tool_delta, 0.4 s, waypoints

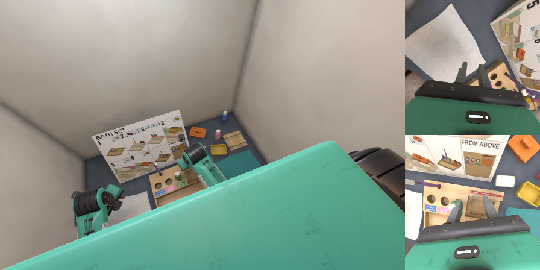R -79 738 327, -25 93 28, 75 0 66, 50. L -354 731 140, -7 98 19, 39 -15 91, 26. Base. Head -21 57. Camera 889, 0 84 55, 100 0 0

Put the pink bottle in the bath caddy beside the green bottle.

R529662503479500554500 L500500500500500500500 B500500500
